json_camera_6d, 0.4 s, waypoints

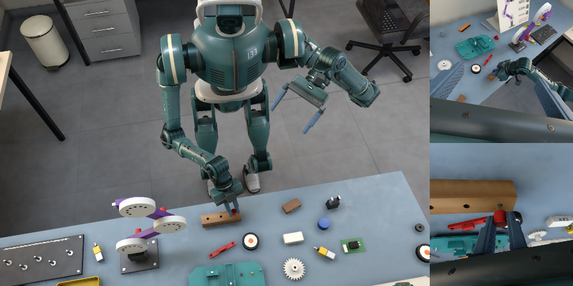R 69 254 1300, 28 83 47, 89 -42 20, 18. L 222 -74 1050, -56 81 18, -74 -59 32, 110. Base. Camera 1308, -5 -53 -84
{"right": {"position": [0.069, 0.254, 1.300], "rotation": [-0.360, -0.365, 0.858, 0.888, -0.415, 0.196], "gripper": 0.018}, "left": {"position": [0.222, -0.074, 1.050], "rotation": [-0.367, -0.050, -0.929, -0.740, -0.590, 0.324], "gripper": 0.110}, "base": [0.000, 0.000, 0.000]}

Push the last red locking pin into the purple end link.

{"right": {"position": [0.025, 0.219, 1.229], "rotation": [-0.270, -0.128, 0.954, 0.891, -0.408, 0.198], "gripper": 0.000}, "left": {"position": [0.222, -0.074, 1.050], "rotation": [-0.367, -0.051, -0.929, -0.740, -0.590, 0.324], "gripper": 0.110}, "base": [0.000, 0.000, 0.000]}
